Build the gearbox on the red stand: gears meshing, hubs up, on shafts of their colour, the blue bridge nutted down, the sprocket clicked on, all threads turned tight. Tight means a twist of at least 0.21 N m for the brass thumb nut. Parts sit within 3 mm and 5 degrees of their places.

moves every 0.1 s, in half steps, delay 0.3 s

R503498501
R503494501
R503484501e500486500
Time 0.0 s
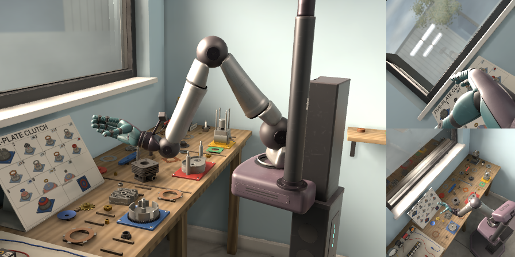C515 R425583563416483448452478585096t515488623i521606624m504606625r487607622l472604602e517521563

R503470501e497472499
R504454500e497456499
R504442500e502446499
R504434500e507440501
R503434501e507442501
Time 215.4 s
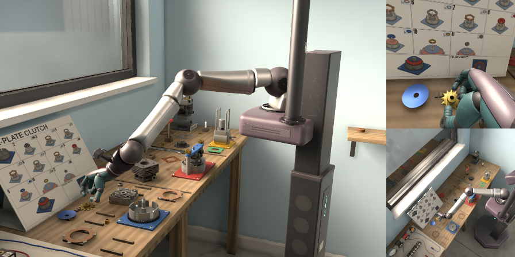C515 R412646555467588467430500572021t517522606i517572608m506544574r490541566l479539560e497552611

R490516516
R488526520
R490530516
R496528509
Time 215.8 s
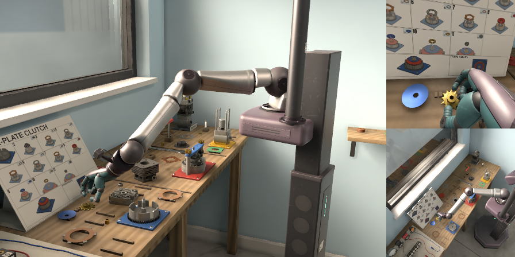C515 R412647556467588467430500572021t517522606i517572608m506544574r490541566l479539560e497552611

R500524504
R501514502
R503510501
hold
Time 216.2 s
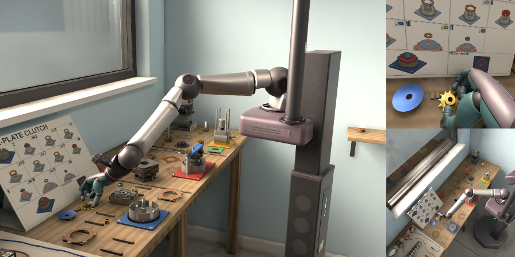C515 R410652559467588467431500572021t517522606i517572608m506544574r490541566l479539560e497556611

hold
hold
Rt500505500i500495500
hold
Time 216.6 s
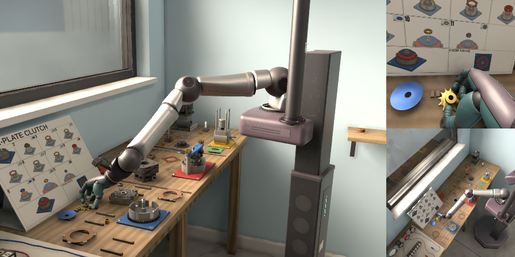C515 R410655559467588467430500572021t517522606i517572608m506544574r490541566l479539560e498558610

Ri500495500
Rt501502500i501495500
Ri501495500
Rt501501500i501495500
Rt500503500i500495500
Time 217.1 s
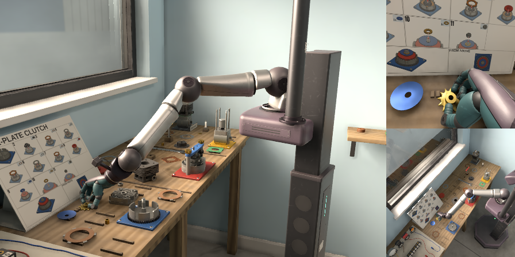C515 R410655559467588467430500572014t517527606i517567608m506544574r490541566l479539560e498558610

Rt500501499i500498499
Rt500505498i501495497m500500498r500500498l500501498
Rt501509496i502491495m500500497r500500497l500500497
R503496501t501511496i502490495m500500497l501500497
R503490501t501512495i502488494m500500497r500500497l501500497
R504478503m500500497r500500497
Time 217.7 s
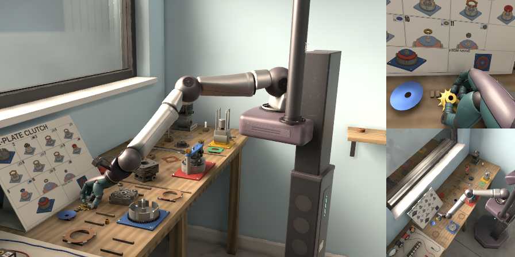C515 R410655559467588467430500572010t517528606i518563608m506544573r490541566l479539559e498558610

R508460507501498502500i502487494m500500497l500500498
R517444516m500500497r500500497l500500498e494454537
R542432537500496500500e497428564
R568428561500496500500m500500497r500500497l500501498
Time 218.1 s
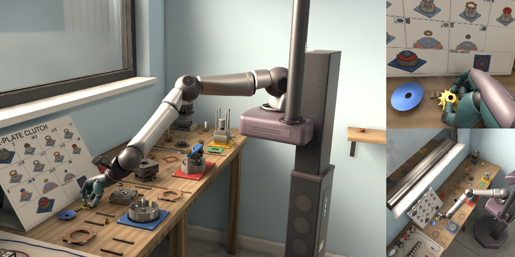C515 R410653559467588467430500572009t518529607i518563608m507544569r490541562l479539555e497557611

R588434583500494500500
R601446594500492500500m500500497r500501497l500501498
R606456600500490500500
R609462601499488498500e539424606
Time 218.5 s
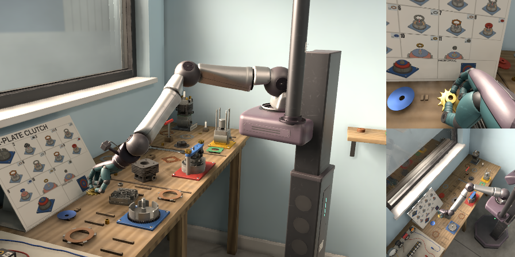C515 R420640568467588467428499570009t518529607i518563609m507544565r491540559l479540553e498541625

R611464600499488498500m500501499r499501499l500501499
R611466600499488498500
R610466598500486500500
R608466599500486500500e570442596
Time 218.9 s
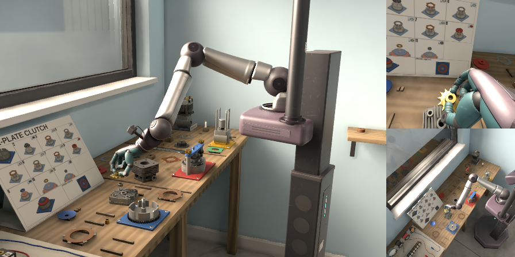C515 R438632586469588464424500565009t518529607i518563609m507544563r490541557l479541551e504526644

R608466599500486500500e579444596
R609464601499486498500e592446594
R609464601499488498500e603446589
R608466599502488499500e614450585
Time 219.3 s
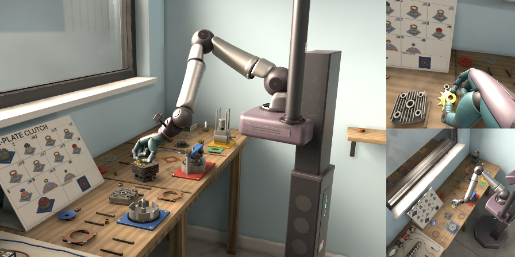C515 R455627601471588462420499560010t518529607i518563609m507545563r490542556l478541551e513517656

R608466599500488500500
R608468599500488500500
R609474601499490498500
R607484598500492500500
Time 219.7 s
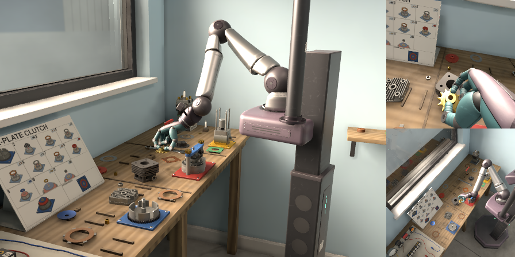C515 R474621619475588461415500553010t518529607i518563609m507545563r490542556l478541551e530508673

R597502587500494500500
R582520575500496500500
R555532550
R533534528500498500500
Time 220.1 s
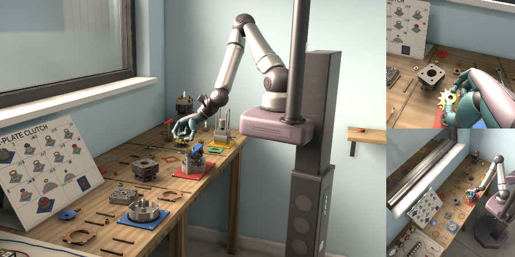C515 R493617636477588459412500548010t518529607i518563609m507545563r490542556l478541551e556501685

R514528510
R506520503
R503512501
hold
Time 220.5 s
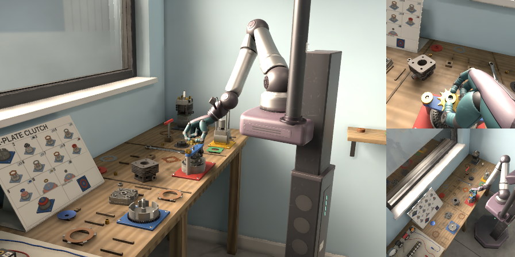C515 R502623645478588458411500546010t518529607i518563609m507545563r490542556l478541551e573508695

hold
hold
hold
hold
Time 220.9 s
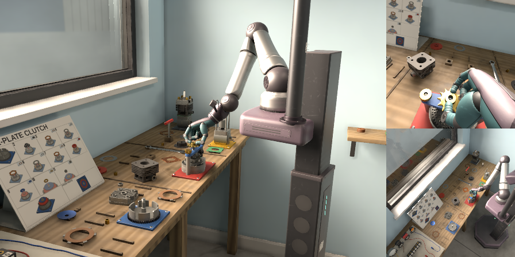C515 R502625645478588458411500546010t518529607i518563609m507545563r490542556l478541551e573509696

hold
R499498498
hold
hold
Rt500511495i503487493r500501499
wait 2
R502502499
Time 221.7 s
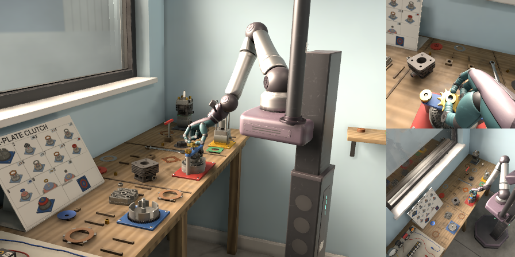C515 R502625645478588458411500546010t518529607i518563609m507545563r490542556l478541551e572509696

R502502499499500498500
R502504499
R502504499
R501506497
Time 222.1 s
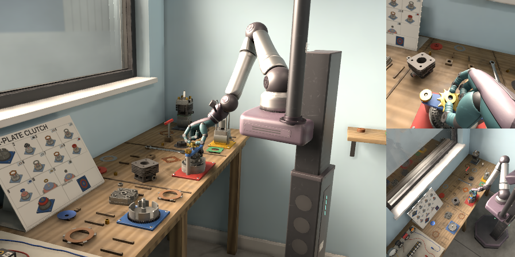C515 R502625645478588458411500546010t517529607i519563609m507545563r490543556l478541551e572509696

R502508499
R502510499
R502512499
R501512497
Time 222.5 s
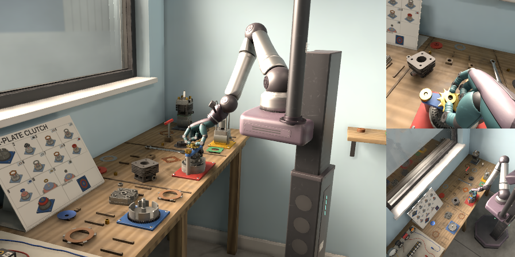C515 R502626645479588458411501546010t517529607i519563609m507545563r490543556l478541551e571511696

R501510497
R501510497e501518511
R501512497e498520510
R502516499
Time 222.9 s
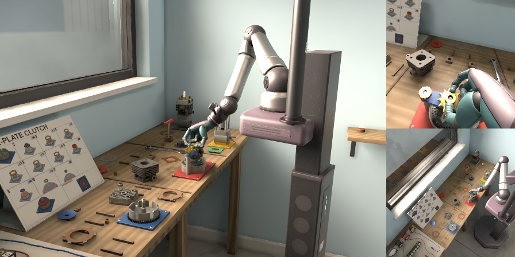C515 R502628645479588458411501546010t517529607i519563609m507545563r490543556l478541551e570513697

R501522497
R501524497
R501528497
R499528498
